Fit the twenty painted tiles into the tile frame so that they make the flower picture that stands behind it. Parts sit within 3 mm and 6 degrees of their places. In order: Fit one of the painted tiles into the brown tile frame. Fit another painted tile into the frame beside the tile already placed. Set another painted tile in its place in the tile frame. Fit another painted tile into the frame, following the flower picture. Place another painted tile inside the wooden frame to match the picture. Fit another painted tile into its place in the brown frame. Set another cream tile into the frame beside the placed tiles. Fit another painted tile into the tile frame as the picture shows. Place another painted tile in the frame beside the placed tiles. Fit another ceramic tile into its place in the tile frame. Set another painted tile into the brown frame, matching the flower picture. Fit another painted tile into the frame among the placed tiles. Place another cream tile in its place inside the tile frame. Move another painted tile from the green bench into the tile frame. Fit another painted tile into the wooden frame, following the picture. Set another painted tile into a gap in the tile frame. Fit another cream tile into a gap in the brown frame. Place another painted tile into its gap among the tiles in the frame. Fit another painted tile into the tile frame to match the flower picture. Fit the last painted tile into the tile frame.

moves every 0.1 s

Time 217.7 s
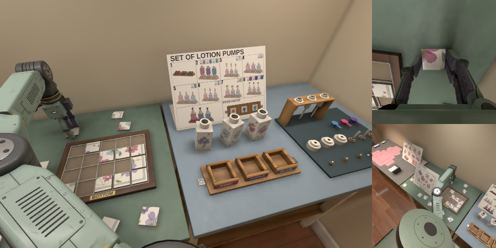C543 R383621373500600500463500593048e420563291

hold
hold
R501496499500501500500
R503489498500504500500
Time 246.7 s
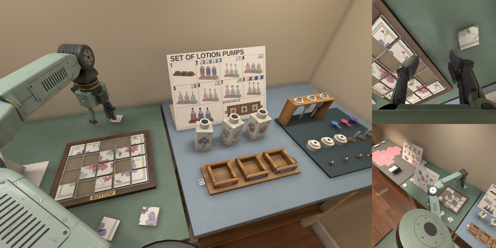C543 R422607374500600499533501594062e418550282

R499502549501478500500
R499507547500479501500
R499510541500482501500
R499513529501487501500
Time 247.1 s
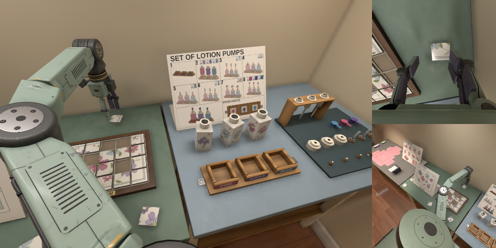C543 R422610392501600499505501600062e430555302

R499514515501493501500
R499509506
hold
hold
hold
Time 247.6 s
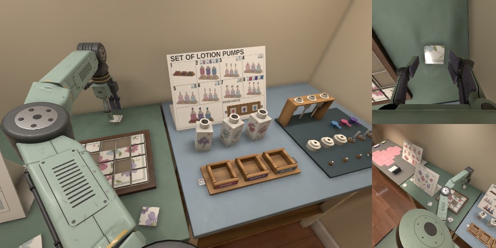C543 R422614395500600499501501600062e432557305

R500506500
R500513501501499500500
R500517501
R500514500
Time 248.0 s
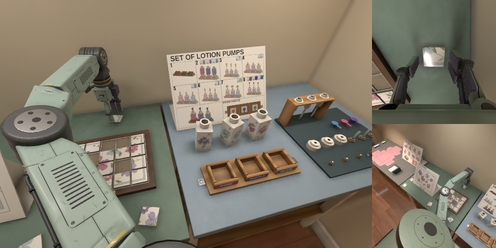C543 R422618395500600500500500600062e432559305

R500509500
R500504500500500500482
hold
hold
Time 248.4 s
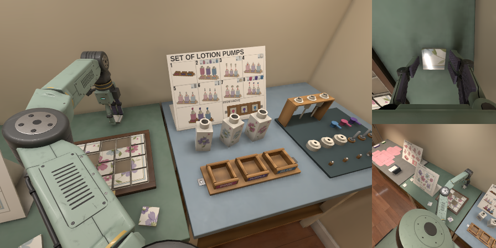C543 R422621395500600500501500600059e431560305

hold
hold
hold
R500499500500501500500
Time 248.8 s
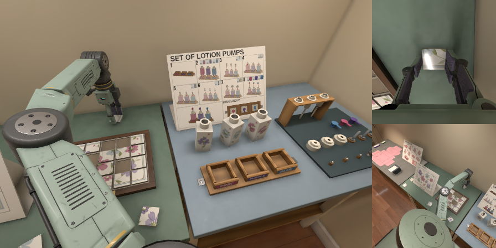C543 R422620395500600500501500600048e431560305

R500493497500502500496
R500486491500504500500
R500482477500510500500
R501481463500516500500
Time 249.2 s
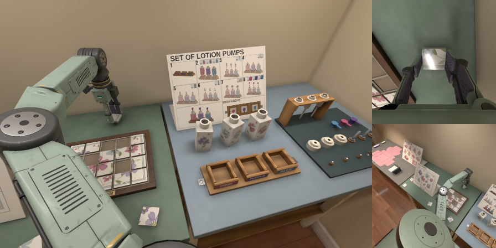C543 R422616390499600501508499600047e428557300

R501484453500521499500
R501487447499524499500
R501491445499525499500
R501494444499526499500
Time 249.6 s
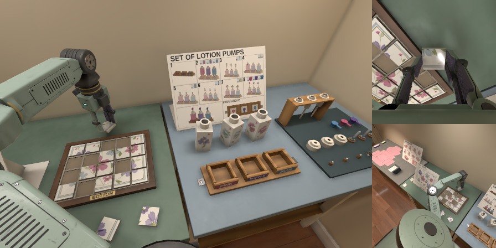C543 R422610369499600501541499591047e417550278

R502497444499526499500
R502498444499525500500
R501499445499525500500
R501500445499525499500
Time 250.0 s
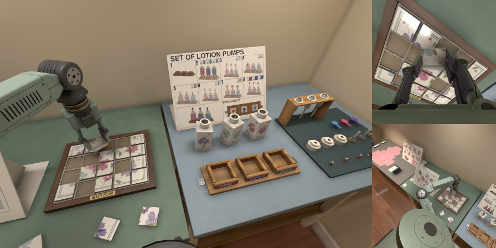C543 R423609345499600501572500570047e411548255

R501502445499525499500e495509448
R501504444499526500500
R501506449499524500500
R501508455499521499500
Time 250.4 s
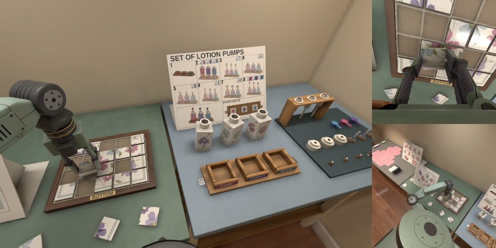C543 R423611322499600501592500539047e410552232

R501509467499515499500
R501509479499509499500
R501506491499504500500
hold
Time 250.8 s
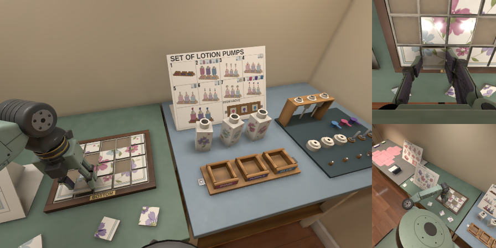C543 R424614312500600500597500525047e411555222

hold
hold
R499503500
R499505500500501500500
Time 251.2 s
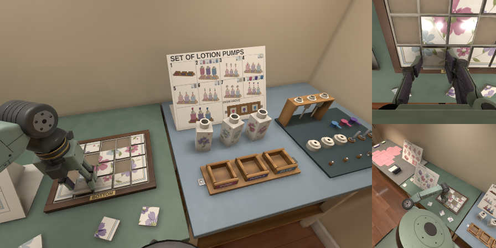C543 R423615312500600500597500524047e411555222

R499506500
R500506500
hold
R500502500500500500510
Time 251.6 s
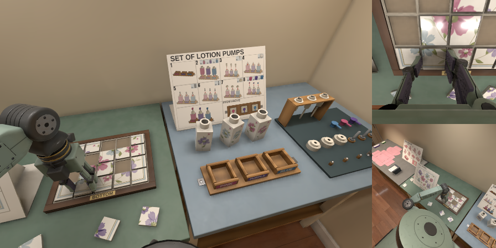C543 R423617312500600500597500524047e411557223

R500501500500500500507
hold
hold
R501499500500500500507
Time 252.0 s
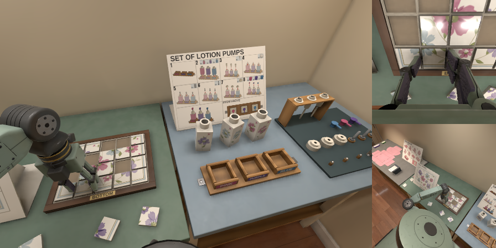C543 R423617312500600500597500524055e411557223

R504494500500503500500
R510490501500507500500
R521488503500514500500
R531489505500522500500
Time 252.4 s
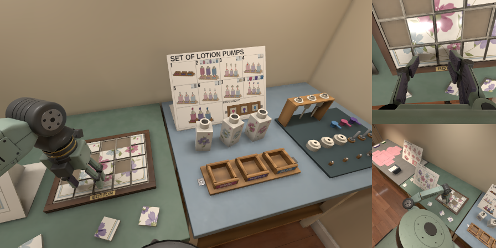C543 R430613313500600500600500509062e411555224

R539490506500528500500
R542491506500530500500
R544493506500531499500
R544494506500531499500
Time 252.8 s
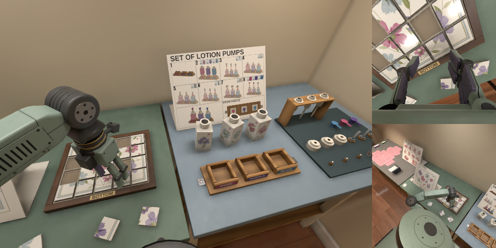C543 R448609315500600500593500464062e410554232

R544495506500531500500
R544496506500531500500
R541497506500529499500
R537498506500526499500
